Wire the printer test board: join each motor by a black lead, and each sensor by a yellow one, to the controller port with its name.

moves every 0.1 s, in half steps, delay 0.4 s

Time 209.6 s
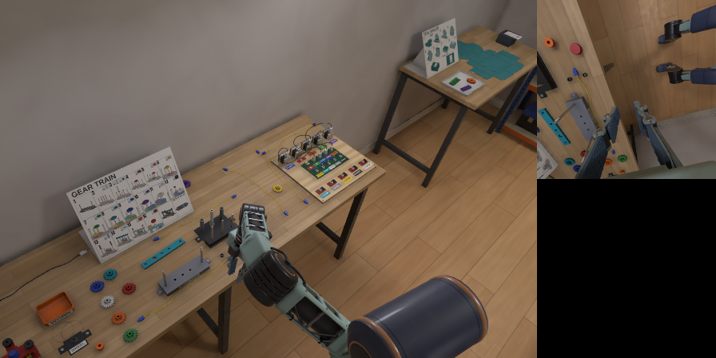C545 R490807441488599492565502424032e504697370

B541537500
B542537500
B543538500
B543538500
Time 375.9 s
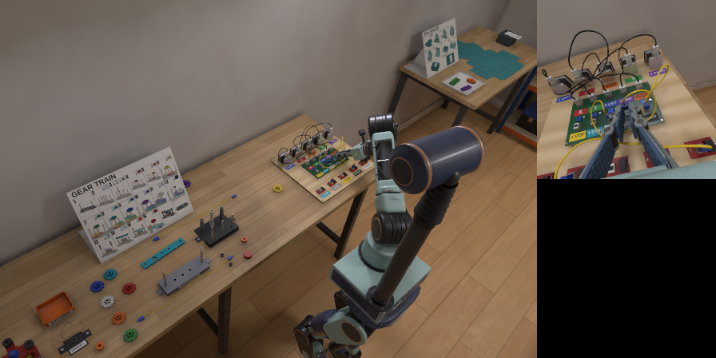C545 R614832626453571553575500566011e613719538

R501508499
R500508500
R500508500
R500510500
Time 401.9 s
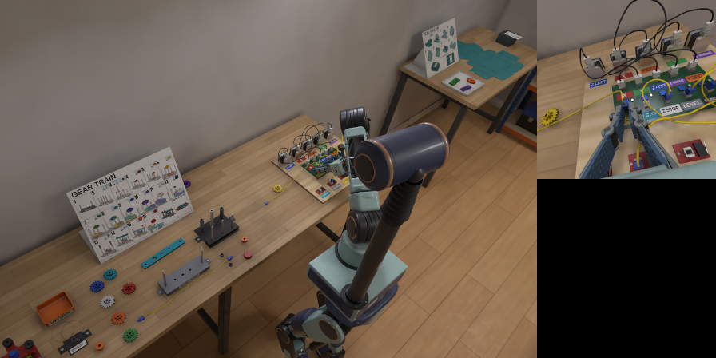C545 R589837603454572553575499566011e585713535

hold
hold
R501516499
R501520499
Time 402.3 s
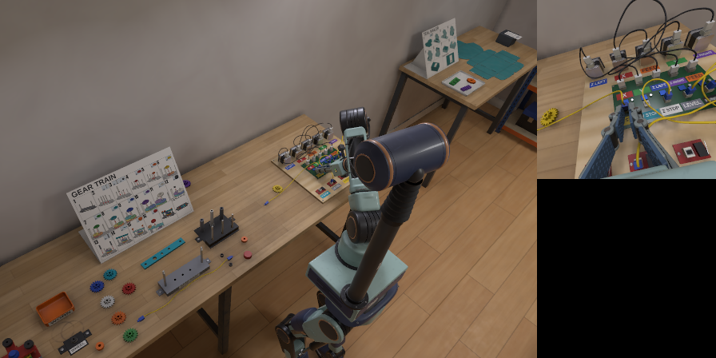C545 R589838603454572553575499566011e586713535

R501526499
R500526497
R500526497
R500524497
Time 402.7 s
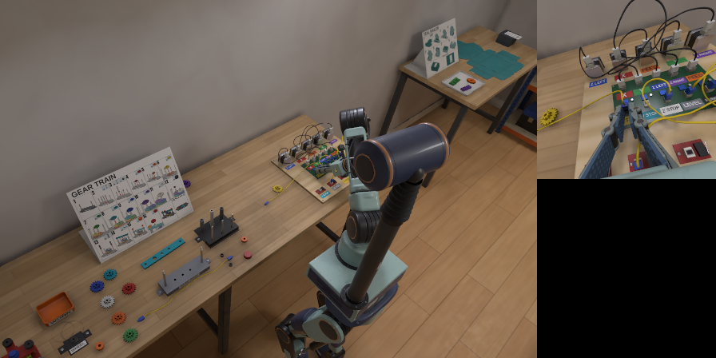C545 R589838604454572553575499566011e586713535

R499516499
R499506499
R499502499
R499498499
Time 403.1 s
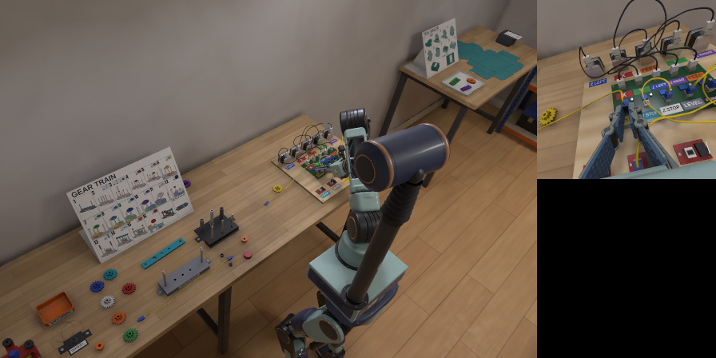C545 R589838604454571554575499566011e586714536

R499496499
hold
hold
R500498500500500500510
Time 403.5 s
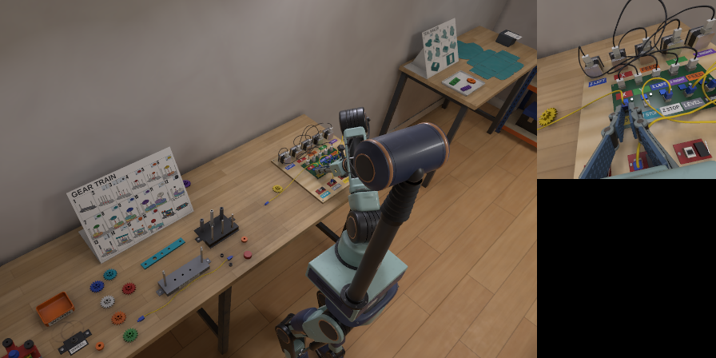C545 R589838604455572552575499566011e585713535

R500500500
hold
hold
R504496496
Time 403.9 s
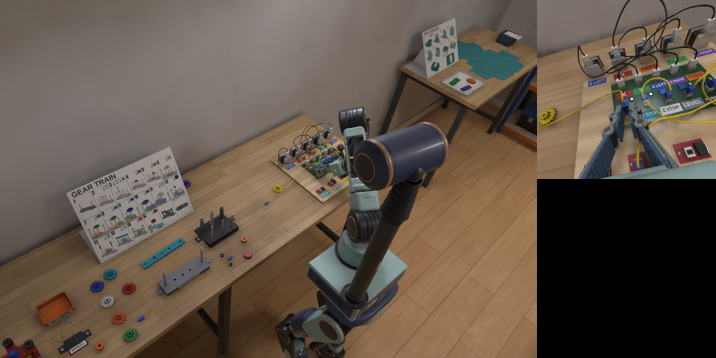C545 R589838604455573552575499566011e585713535

R511492488
R518486478
R526478472500500500511
R532460466
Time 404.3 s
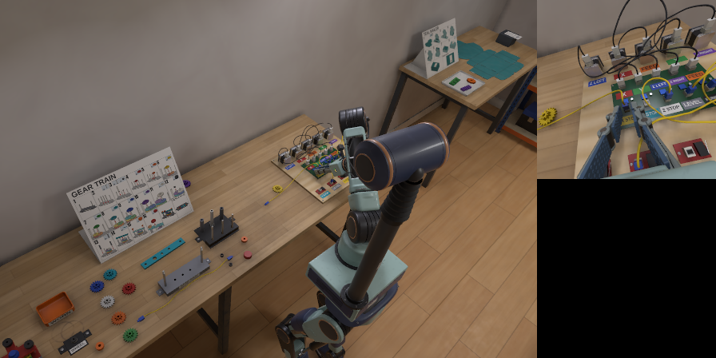C545 R589838604455573552575499566021e585713535

R532442464
R530426465
R527418468
R523432474
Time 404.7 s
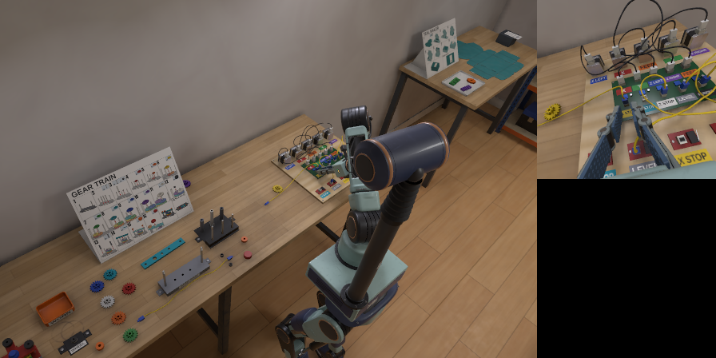C545 R593834598456573552575499566025e587707532

R514458485
R506482495
R501494499
hold
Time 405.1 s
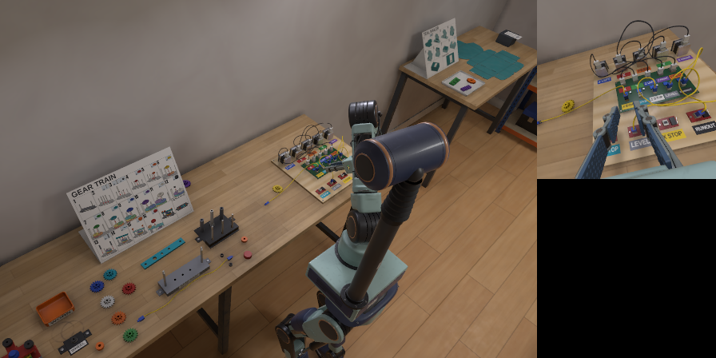C545 R599820592456573553576498566032e589697524

hold
R496490498e490496495
R493478495499500499500
R491464490496500496500
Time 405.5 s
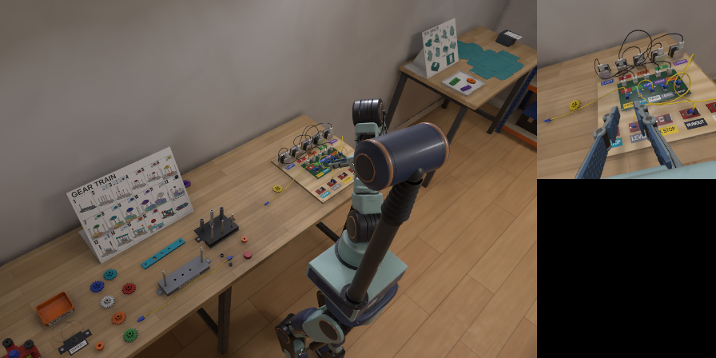C545 R601814589456573552575499566032e590693520

R497456484491502492500
R507454472481506485500
R516460461472512477500
R523476450461518471500
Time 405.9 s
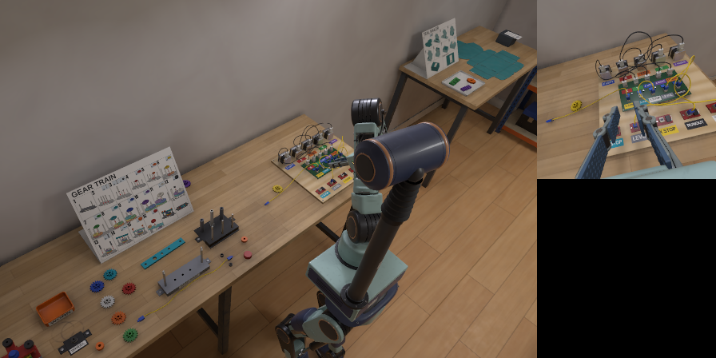C545 R600812589456573552575499566032e588691518

R522494443454522466500e431492462
R502508445449528467500e403516484
R473518449451534472500e387540502
R443524457450540474500
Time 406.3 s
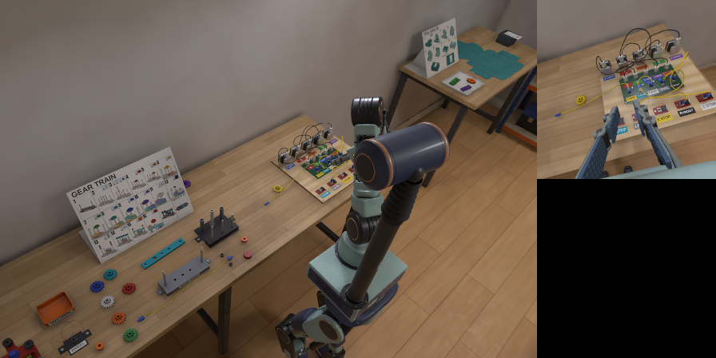C545 R601802583466583544578499562032e584682506

R421528466452544479500
R408532478451546484500
R406532485454548490500
R403530490456552496500e460590557
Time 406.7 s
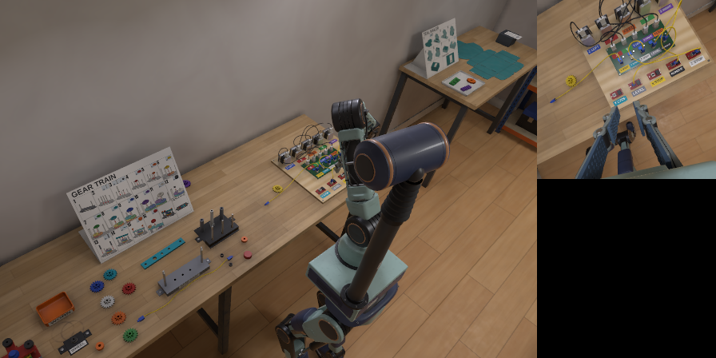C545 R599803571494599512591500541032e559687502

R403526493459554502500e481584560
R404524497460554506500
R404524500461556511500
R405524502464556513500
